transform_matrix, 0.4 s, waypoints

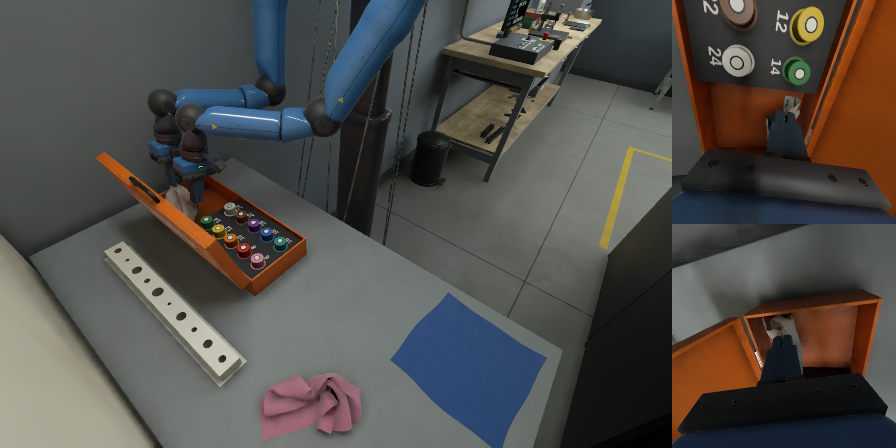R 462 -269 109, 22 6 -97, -98 0 -22, 2. L 462 -156 110, 21 -3 -98, 98 0 21, 2. Base. Camera 779 587 701, -58 -44 -69, -64 77 4
right matrix: 0.008 -0.976 0.216 0.462 -0.998 0.004 0.059 -0.269 -0.058 -0.216 -0.975 0.109; gripper: 0.002
left matrix: 0.004 0.977 0.214 0.462 1.000 0.002 -0.028 -0.156 -0.027 0.214 -0.976 0.110; gripper: 0.002
base: 0.000 0.000 0.000

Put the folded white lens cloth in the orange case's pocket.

right matrix: 0.007 -0.988 0.156 0.408 -0.998 0.002 0.057 -0.266 -0.057 -0.156 -0.986 0.078; gripper: 0.000
left matrix: 0.008 0.988 0.154 0.408 1.000 -0.003 -0.031 -0.153 -0.030 0.155 -0.988 0.078; gripper: 0.000
